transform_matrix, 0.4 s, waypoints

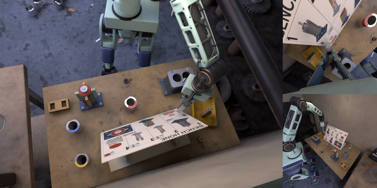R 483 304 994, 1 1 -100, -34 -94 -1, 11. Base. Camera 755 72 1765, -35 4 -94, -7 100 7
matrix: 0.941 -0.337 0.010 0.483 -0.337 -0.941 0.005 0.304 0.008 -0.008 -1.000 0.994; gripper: 0.011
base: 0.000 0.000 0.000

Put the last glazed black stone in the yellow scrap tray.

matrix: 0.941 -0.337 0.005 0.435 -0.337 -0.941 0.011 0.423 0.001 -0.012 -1.000 0.998; gripper: 0.000
